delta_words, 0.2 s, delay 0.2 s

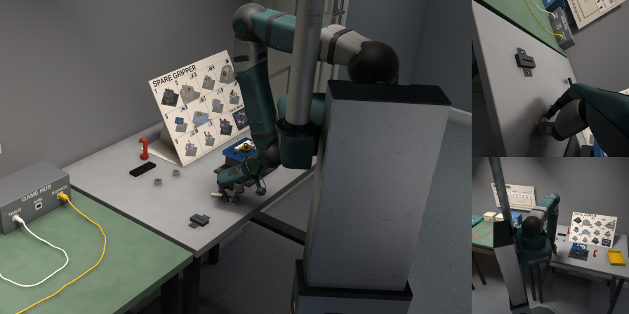R 41 993 1531, 6 94 34, -97 -2 23, 0, tips 15 35 124, 16 56 125, 6 44 66. Base. Camera 1017, 3 49 87, 100 -6 0

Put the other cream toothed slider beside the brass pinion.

R left 3 near 4 tipnear 11 cw 13 tipleft 3t501508497i501492497m500501496 B500500500
